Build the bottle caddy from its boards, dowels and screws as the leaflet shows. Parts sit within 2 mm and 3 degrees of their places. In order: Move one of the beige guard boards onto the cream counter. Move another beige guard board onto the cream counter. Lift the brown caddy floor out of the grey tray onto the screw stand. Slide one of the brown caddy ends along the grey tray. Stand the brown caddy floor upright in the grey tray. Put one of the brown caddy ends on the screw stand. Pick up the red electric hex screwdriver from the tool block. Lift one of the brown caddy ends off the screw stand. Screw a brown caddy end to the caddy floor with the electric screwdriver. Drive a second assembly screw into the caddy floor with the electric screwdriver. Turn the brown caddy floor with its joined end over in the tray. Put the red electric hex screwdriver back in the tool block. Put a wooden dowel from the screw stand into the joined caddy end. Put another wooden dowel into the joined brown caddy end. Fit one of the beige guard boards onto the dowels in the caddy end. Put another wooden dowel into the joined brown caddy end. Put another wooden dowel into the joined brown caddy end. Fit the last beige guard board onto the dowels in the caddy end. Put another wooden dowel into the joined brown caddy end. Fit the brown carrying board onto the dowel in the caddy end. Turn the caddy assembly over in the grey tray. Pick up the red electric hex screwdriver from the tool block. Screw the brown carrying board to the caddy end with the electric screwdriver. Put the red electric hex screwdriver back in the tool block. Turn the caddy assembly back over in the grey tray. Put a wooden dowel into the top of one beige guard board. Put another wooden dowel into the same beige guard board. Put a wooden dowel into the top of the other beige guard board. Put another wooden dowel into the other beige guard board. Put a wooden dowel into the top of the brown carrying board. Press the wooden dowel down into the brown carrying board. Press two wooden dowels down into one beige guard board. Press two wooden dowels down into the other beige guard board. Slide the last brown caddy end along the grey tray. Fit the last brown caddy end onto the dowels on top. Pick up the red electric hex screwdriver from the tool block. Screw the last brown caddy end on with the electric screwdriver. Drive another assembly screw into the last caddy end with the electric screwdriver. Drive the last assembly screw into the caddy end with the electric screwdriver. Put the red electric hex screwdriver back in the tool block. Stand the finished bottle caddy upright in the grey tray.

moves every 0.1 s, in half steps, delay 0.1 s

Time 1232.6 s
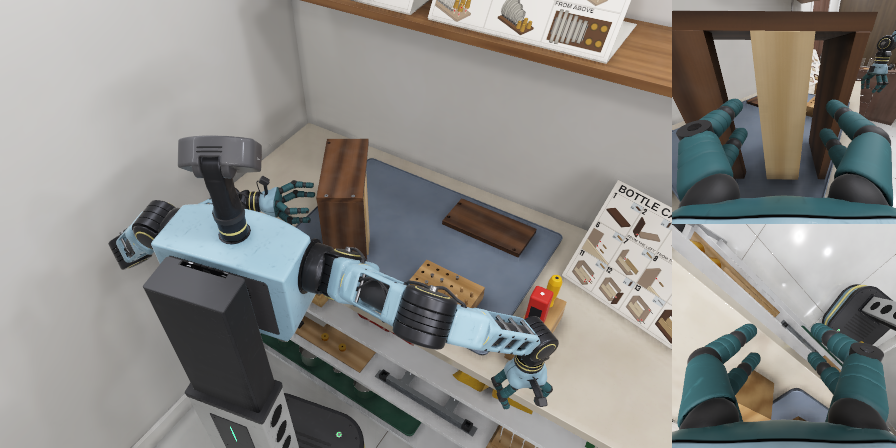C545 R583807414500600499401500486055t519464631i519536631m481536631r481464631e525704397 L462777551600501491491500400086t519552631i519449631m481448631r481551631e340782520

R498438500e496444500 L496438500e498444504
R498440500e496446500 L496440498e498444502
R498448500e500448500 L496448498e500448500
R498448500e500448500 L498448500e500448500
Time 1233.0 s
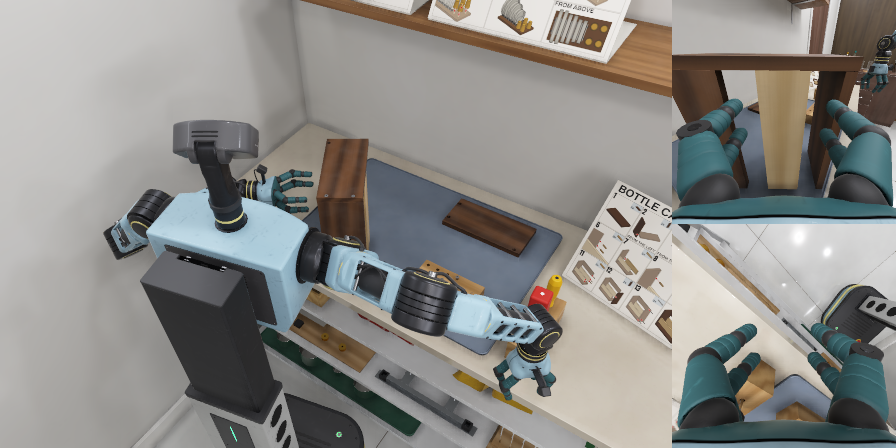C545 R583795414500600499401500486055t519464631i519536631m481536631r481464631e525694397 L462766551600501491491500400086t519552631i519449631m481448631r481551631e339772521

R498446500e500448500 L498448500e500448500
R498448500e500448500 L498448500e502448500
R498446500e500448500 L498448500e500448500
R498446500e500448500 L498446500e500448500
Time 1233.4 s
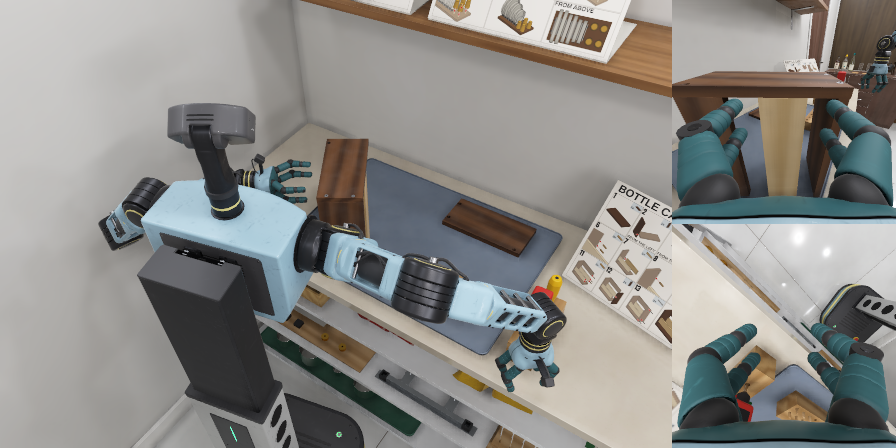C545 R583786414500600499401500486055t519464631i519536631m481536631r481464631e525685397 L462757551600501491491500400086t519552631i519449631m481448631r481551631e339763521

R498446500e500448500 L498448500e500448498
R498446500e500448500 L498448498e500448498
R498448498e500448500 L498448498e500448498
R498444498e498446500 L498444498e500446500
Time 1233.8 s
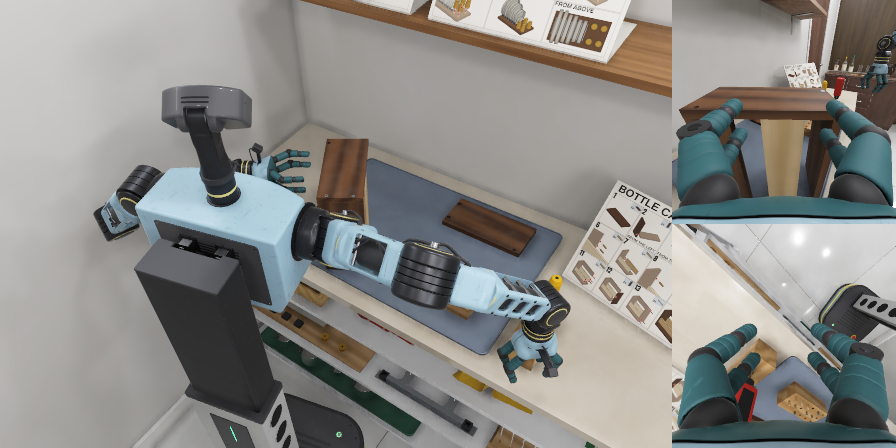C545 R583777414500600499401500486055t519464631i519536631m481536631r481464631e525676397 L462748551600501491491500400086t519552631i519449631m481448631r481551631e339754521

R498446500e500446500 L496446500e500446500
R498444500e500446500 L496444500e500446500
R496446500e500446500 L496446500e500446500
R496446500e500446500 L498446500e500448500
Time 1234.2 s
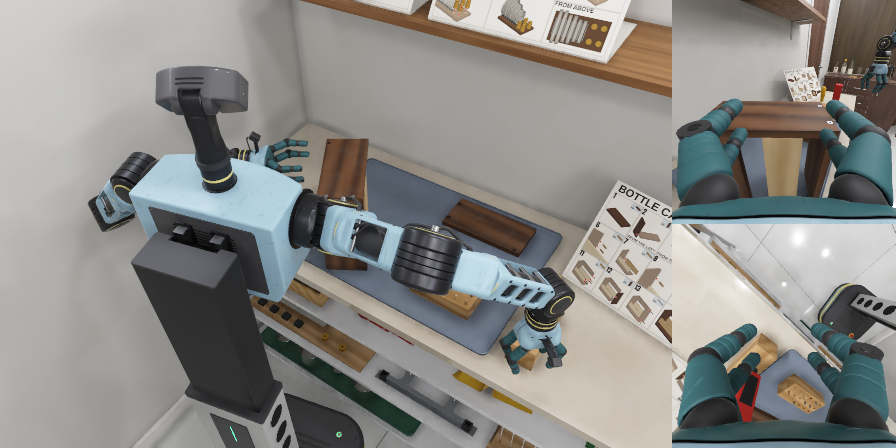C545 R583768414500600499401500486055t519464631i519536631m481536631r481464631e525667397 L462739551600501491491500400086t519552631i519449631m481448631r481551631e339745521

R496448500e500448500 L498450500e500450498
R498456500e504452500 L498458500e502452496
R498466498e506462500 L498468500e502460494
Re504476500
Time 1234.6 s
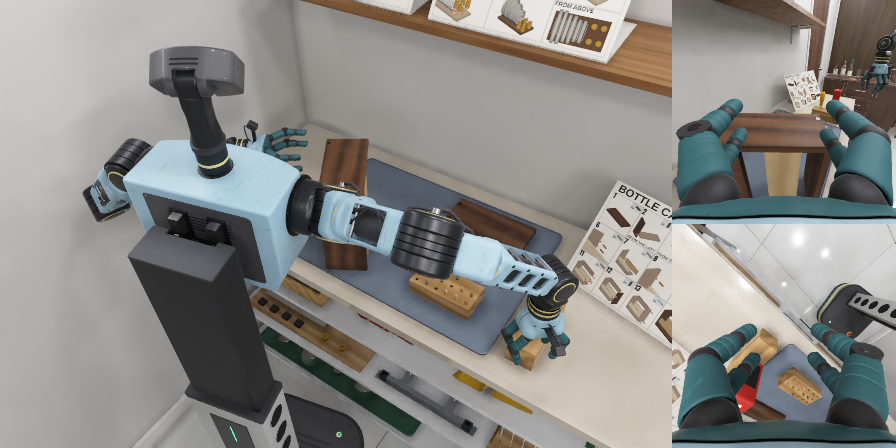C545 R583760414500600499401500486055t519464631i519536631m481536631r481464631e525658397 L462730551600501491491500400086t519552631i519449631m481448631r481551631e339736521

L498492500
R498496500
hold
L496498500
hold
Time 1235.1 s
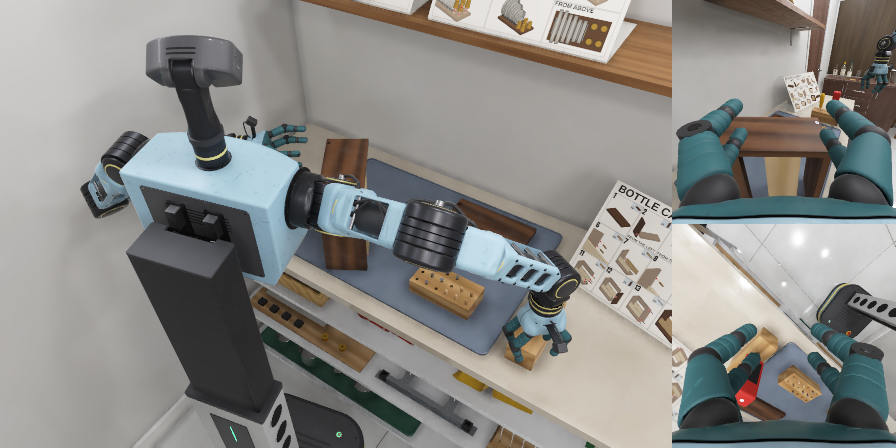C545 R583758414500600499401500486055t519464631i519536631m481536631r481464631e526655397 L462728551600501491491500400086t519552631i519449631m481448631r481551631e340733520

hold
R506498522
R516496546
R529496574
R535496592
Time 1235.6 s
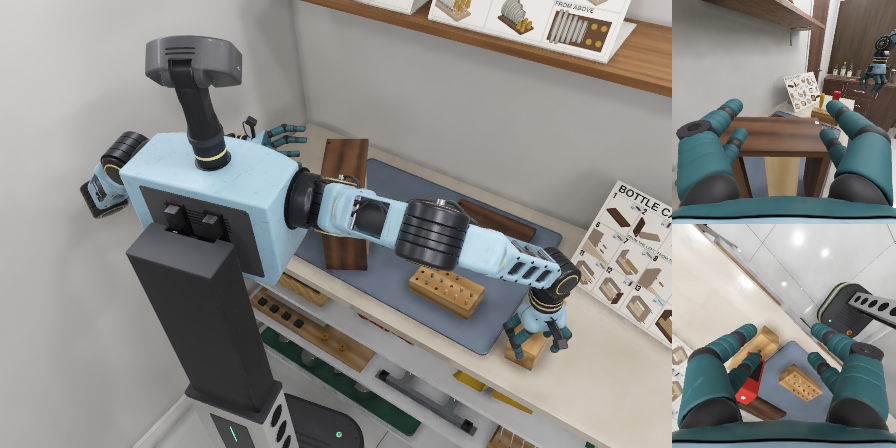C545 R585757417500600499401500486055t519464631i519536631m481536631r481464631e527656398 L462728551600501491491500400086t519552631i519449631m481448631r481551631e340733520

R541496608502500500500
R545494616
R543494612e552538536
R539496604
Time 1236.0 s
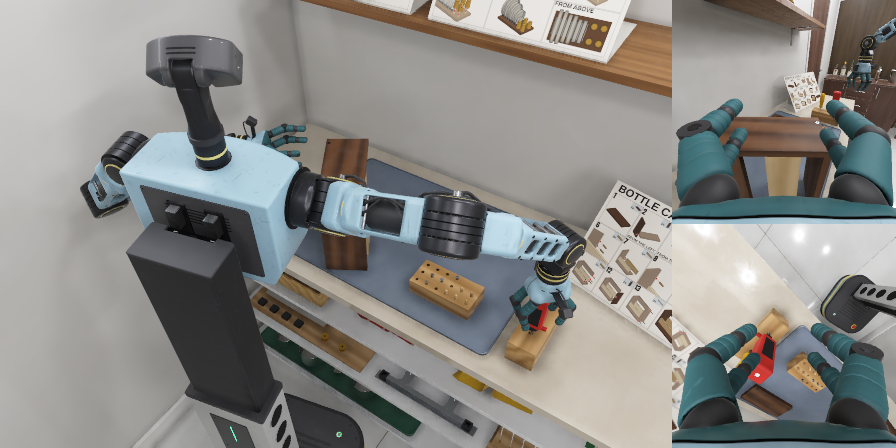C545 R592757434499600499401499486055t519464631i519536631m481536631r481464631e536659404 L462728551600501491491500400086t519552631i519449631m481448631r481551631e340733520

R531500588
R525504570
R514512544 L496498498
R506518522
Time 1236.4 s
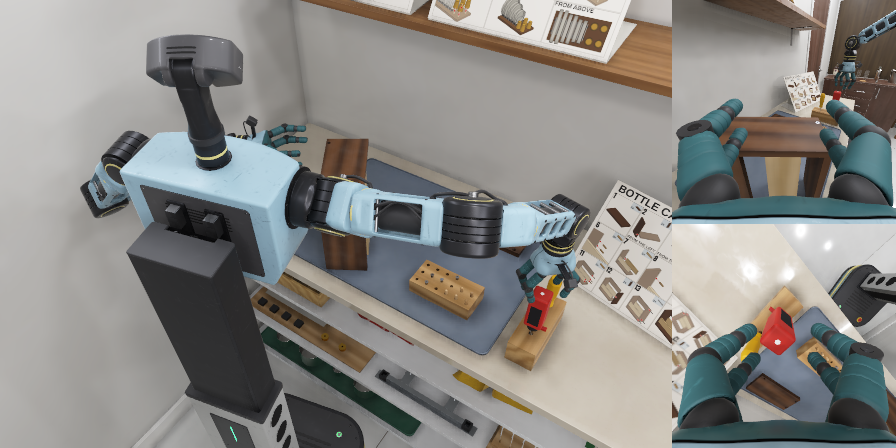C545 R598757450499600500401499486055t519464631i519536631m481536631r481464631e544665410 L462728551600501491491500400086t519552631i519449631m481448631r481551631e340733520

R500516506
hold
hold
hold
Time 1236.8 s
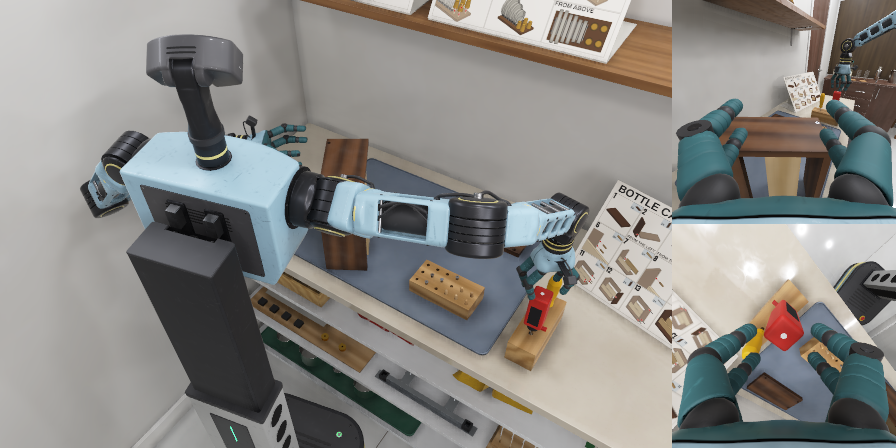C545 R599760453499600500401499486055t519464631i519536631m481536631r481464631e546668412 L462728551600501491491500400086t519552631i519449631m481448631r481551631e340733520

hold
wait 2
R496496498
hold
hold
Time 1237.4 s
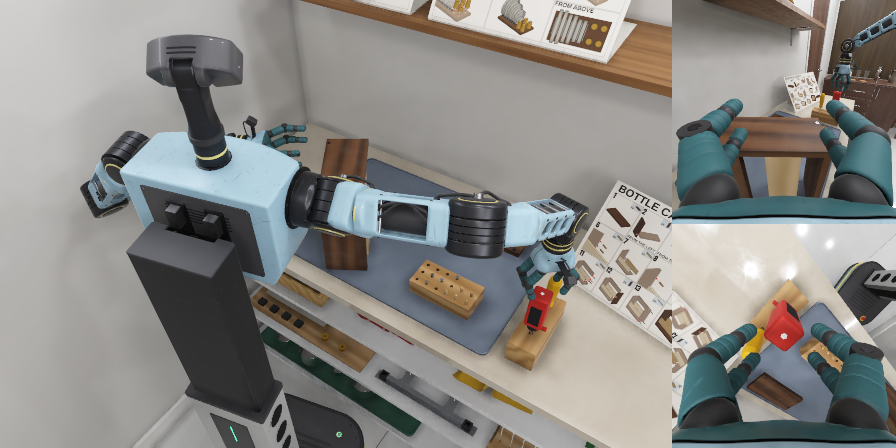C545 R599760453500600500401500486055t519464631i519536631m481536631r481464631e546668412 L462728551600501491491500400086t519552631i519449631m481448631r481551631e340733520

hold
R496520498
R496542498500502500500
R496560498
R496566498
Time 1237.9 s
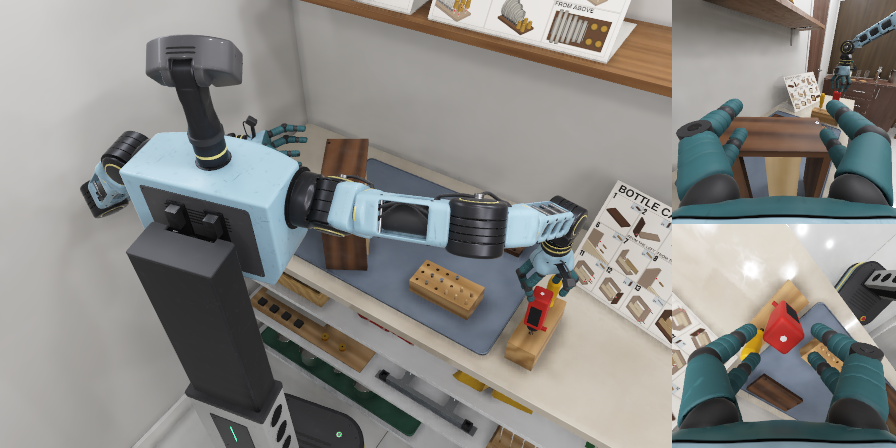C545 R599763453499600500401499486055t519464631i519536631m481536631r481464631e547669413 L462728551600501491491500400086t519552631i519449631m481448631r481551631e340733520

R498568498
R496568498
R496564498
R496558498
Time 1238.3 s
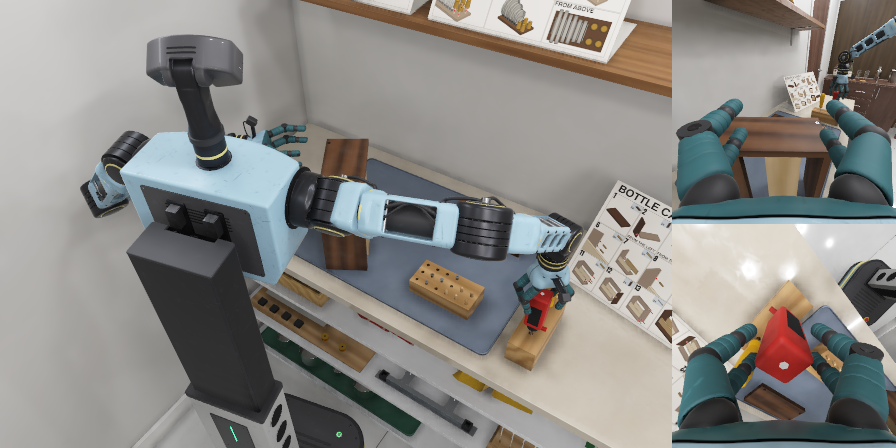C545 R599775453499600500401499487055t519464631i519536631m481536631r481464631e550674416 L462728551600501491491500400086t519552631i519449631m481448631r481551631e340733520

R496546500
R498534498
R498520498
hold
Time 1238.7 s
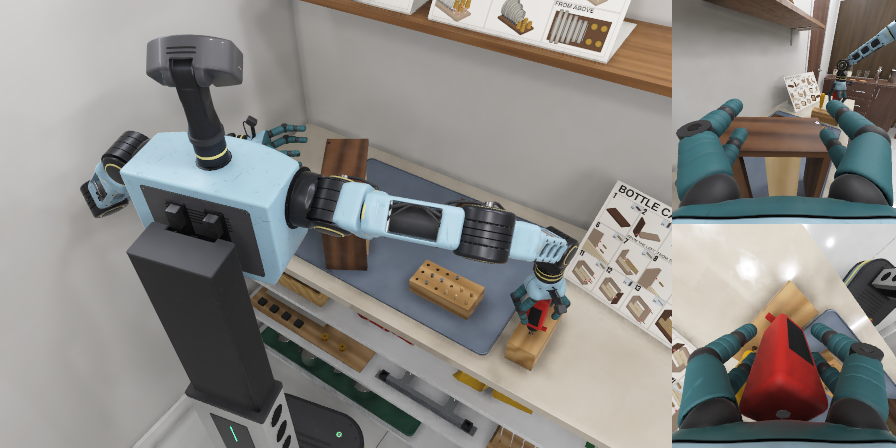C545 R599783453499600500401499487055t519464631i519536631m481536631r481464631e551679419 L462728551600501491491500400086t519552631i519449631m481448631r481551631e340733520

hold
Rt500506500i500494500m500494500r500506500
Rt500512500i500488500m500488500r500512500
Rt500512500i500488500m500488500r500512500
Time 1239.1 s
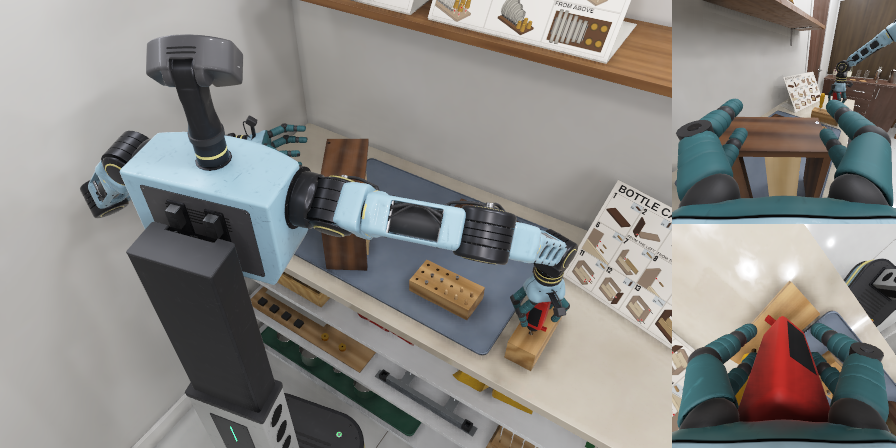C545 R599785453499600500401499487054t519465631i519535631m481535631r481465631e552680419 L462728551600501491491500400086t519552631i519449631m481448631r481551631e340733520

Rt500512500i500488500m500488500r500512500
Ri500491500m500491500r500509500
Rt500509497i500485496m500485496r500515496
Rt500520491i500469485m500469485r500531485
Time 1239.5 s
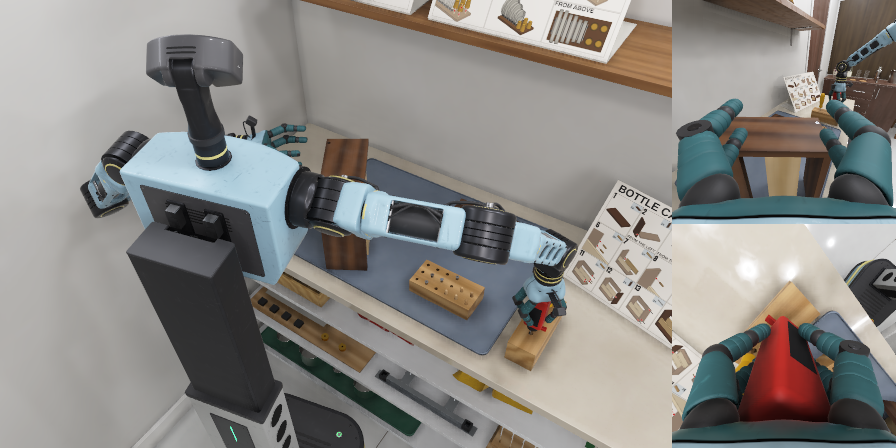C545 R599785453499600500401499487026t519480631i519522631m481522631r481478631e552680419 L462728551600501491491500400086t519552631i519449631m481448631r481551631e340733520

Rt500525487i500464479m500462478r500538478
Rt500522489i500467481m500465480r500535480
Ri500467481m500465480r500535480
Rt499521490m500465479
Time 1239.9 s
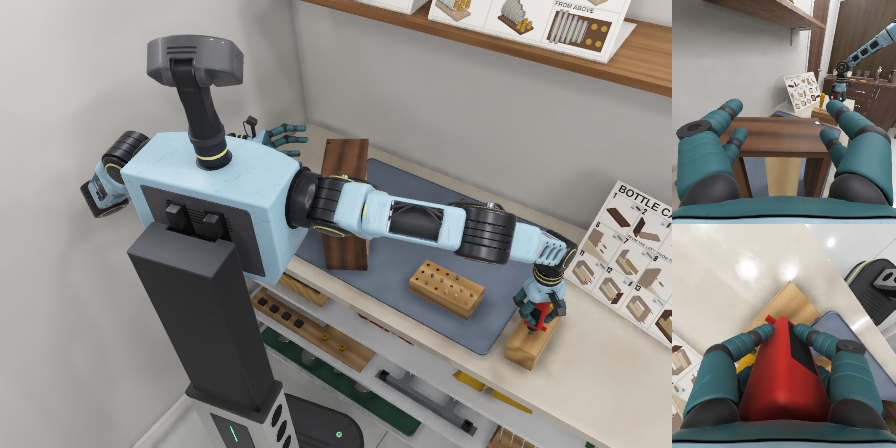C545 R599785453499600500401499487018t519483629i519517630m481519630r481481630e552680419 L462728551600501491491500400086t519552631i519449631m481448631r481551631e340733520

Ri500467480r500535479
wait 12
R496494500
R496486500
R496476498
R498462498
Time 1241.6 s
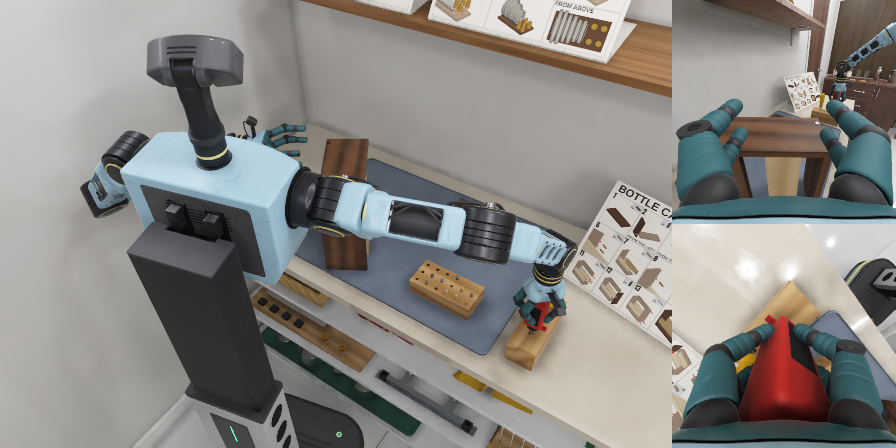C545 R599785453499600500401499487018t519483629i519517630m481518630r481481630e552680419 L462728551600501491491500400086t519552631i519449631m481448631r481551631e340733520

R498452498
R496438498t499524488i501463476m501460474r501539474
R496430498t499527485i500459471m500457469r500543469
R496428498t499530482i500456466m500454464r500546464
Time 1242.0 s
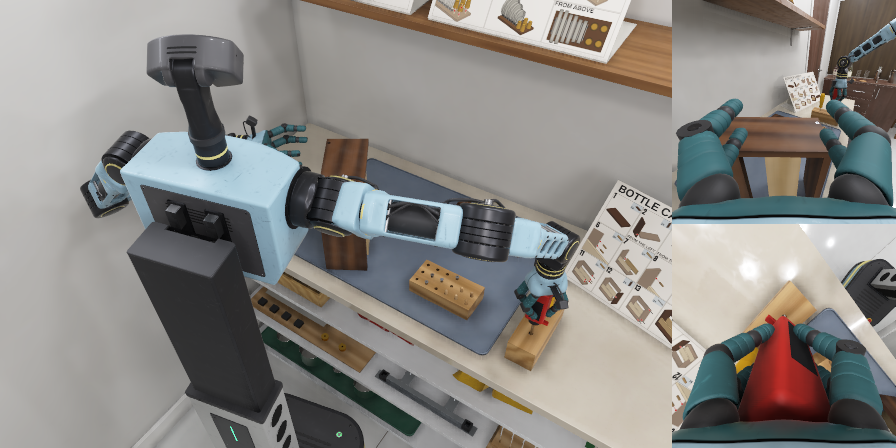C545 R599778453500600500401500487018t519483629i519517630m481518630r481482630e550676417 L462728551600501491491500400086t519552631i519449631m481448631r481551631e340733520

R498430500e484476480
R498436500t499530483
R498448498
R496466498
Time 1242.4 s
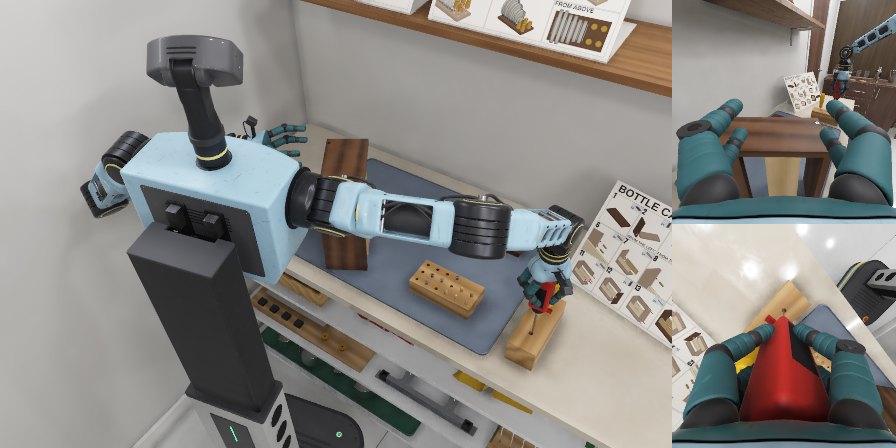C545 R599766453500600500401500487017t519484629i519517630m481518630r481482630e547670414 L462728551600501491491500400086t519552631i519449631m481448631r481551631e340733520

hold
hold
hold
L496520498
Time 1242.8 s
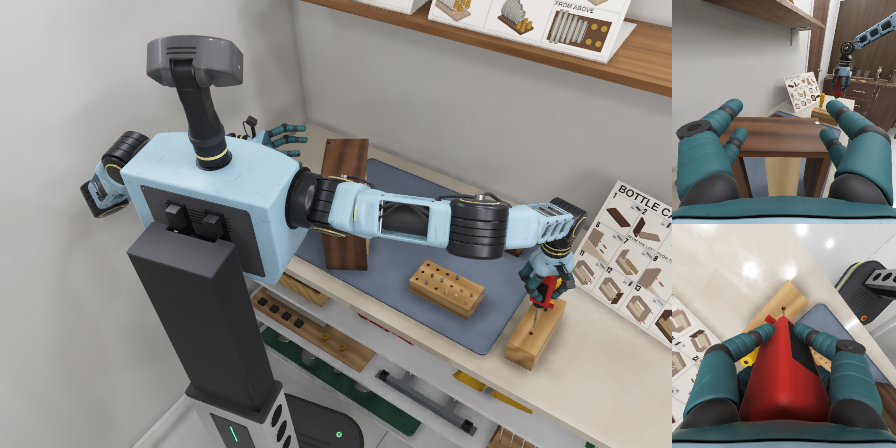C545 R599763453500600500401500487017t519484629i519517630m481518630r481482630e546669413 L462728551600501491491500400086t519552631i519449631m481448631r481551631e340733520

L496542498e516528472
L496564498e526540456
L496574498e534546448
L496572498e538544448
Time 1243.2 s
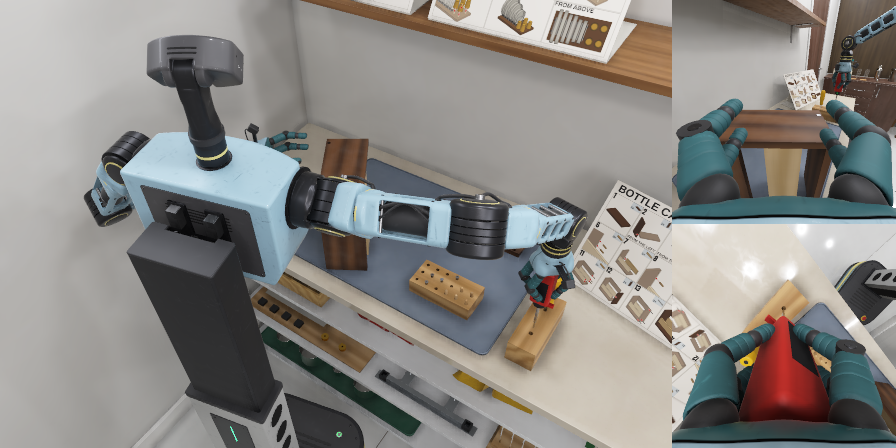C545 R599763453499600500401499487017t519484629i519517630m481518630r481482630e546669413 L462735551600501491491500400086t519552631i519449631m481448631r481551631e342737516

L498564498e548546440
L498548500e552544440
L496536500e552538444
L496522498e536524462
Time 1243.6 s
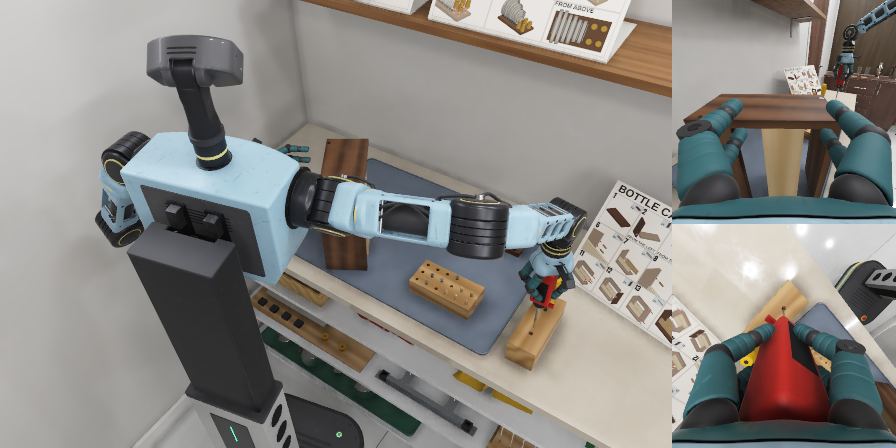C545 R599763453500600500401499487017t519484629i519517630m481518630r481482630e546669413 L462746551600501491491500400086t519552631i519449631m481448631r481551631e349745506

hold
hold
L496500500
hold
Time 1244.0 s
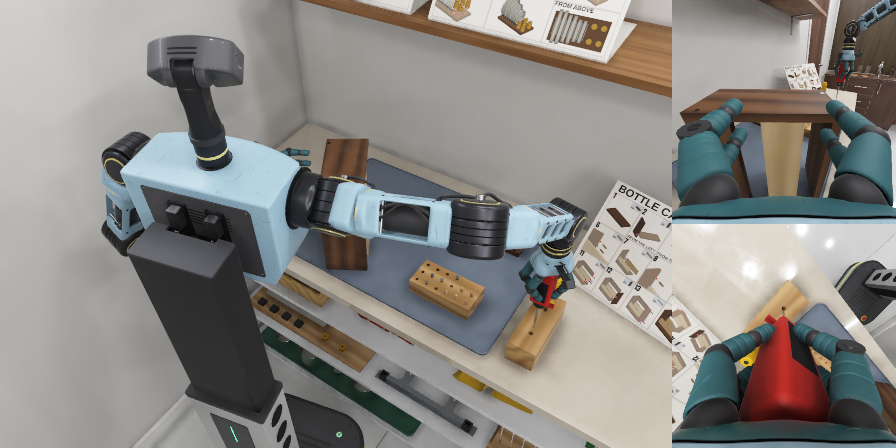C545 R599763453499600500401499487017t519484629i519517630m481518630r481482630e546669413 L462748551600501491491500400086t519552631i519449631m481448631r481551631e354748501

Rt499529484i501456465m501454463r501545464
hold
hold
L496498498
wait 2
B501504500
B505515501
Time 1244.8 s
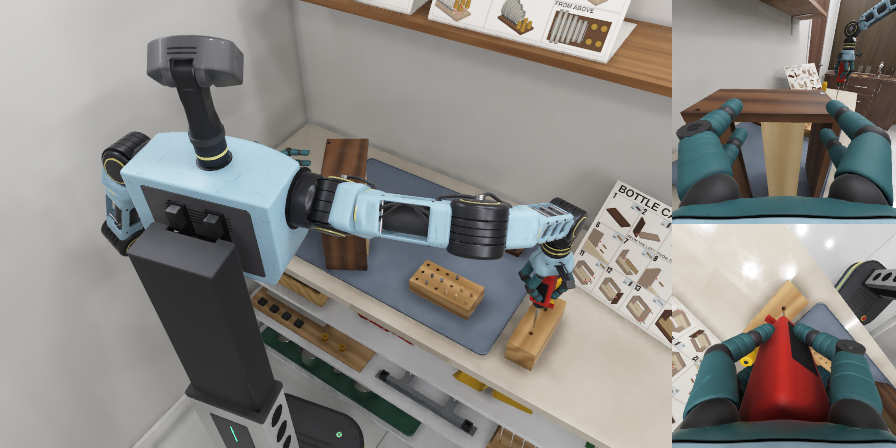C545 R599763453499600500401499487017t519484629i519517630m481518630r481482630e546669413 L462748551600501491491500400086t519552631i519449631m481448631r481551631e354748501

B509530501
B513543502
B515550502
B515551503
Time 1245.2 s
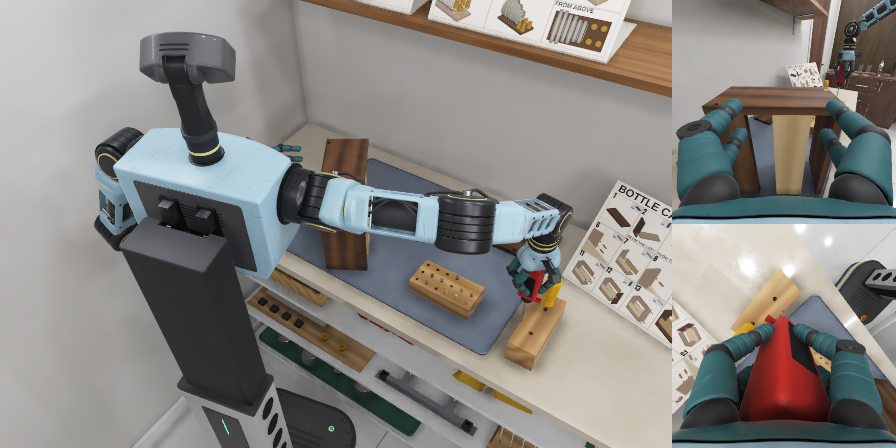C545 R591763460499600500401499486017t519484629i519517630m481518630r481482630e537668420 L454747557600501491491500400086t519552631i519449631m481448631r481551631e344748508

L498500500 B513544502
Ri501456466m501454463r501545464 B509531501
Ri501456466m501454463r501545464 B504515500
Ri501456466m501454463r501545464
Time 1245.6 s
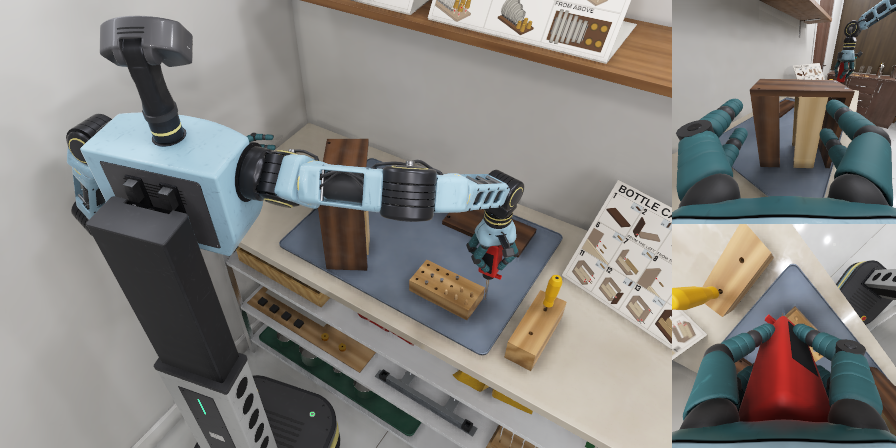C545 R573761476500600499401500486017t519484629i519517630m481518630r481482630e523669433 L435748573600500492492500400086t519552631i519449631m481448631r481551631e329748520

Ri501456466m501454463r501545464
Rt498528485i501456466m501454463r501545464
Ri501456466m501454463r501545464
Ri501456466m501454463r501545464
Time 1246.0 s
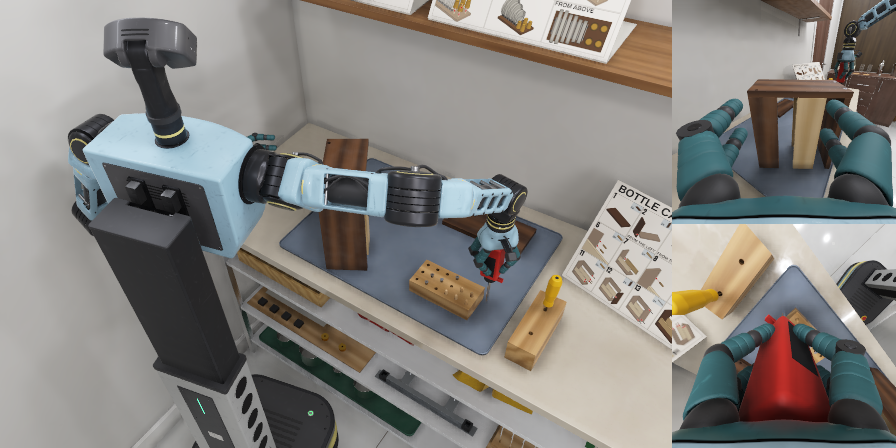C545 R575763473499600500401499486017t519484629i519517630m481518630r481482630e522669434 L437748570600502492492500400086t519552631i519449631m481448631r481551631e328748520

Ri501456466m501454463r501545464
Ri501456466m501454463r501545464
Ri501456466m501454463r501545464
Ri501456466m501454463r501545464
